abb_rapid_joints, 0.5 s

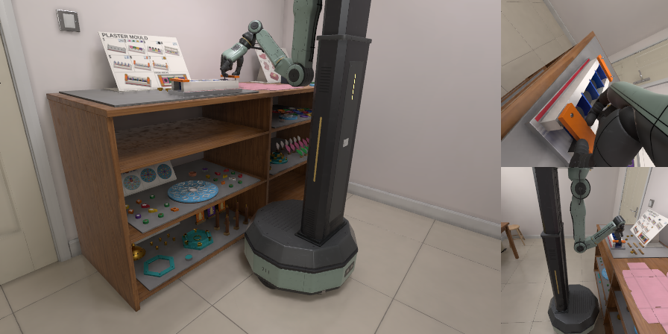R joints 1 -6 138 37 -105 -78, 430 108 961, 38 -4 -92, 5 100 -2, 14, tips 23 33 129, 23 79 131, 8 53 79, -13 51 70. Torso joints 678. Base. Camera -679 1173 1045, 62 -70 -35, -74 -67 2
MoveAbsJ [1.3,-5.9,138.0,36.7,-105.4,-77.6], vmax, fine, tool0;
g_MoveTo 14.4;
Set_thumb [23.0,32.6,128.8];
Set_index [23.1,79.1,130.5];
Set_middle [8.0,53.2,78.5];
Set_ring [-13.3,50.8,69.8];
Set_torso [677.5];
Set_base [0.0,0.0,0.0];

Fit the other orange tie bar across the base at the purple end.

MoveAbsJ [1.3,-6.2,137.9,36.7,-105.1,-77.9], vmax, fine, tool0;
g_MoveTo 0.0;
Set_thumb [22.9,35.3,127.3];
Set_index [24.1,74.1,128.3];
Set_middle [8.1,53.9,77.3];
Set_ring [-13.3,51.3,68.5];
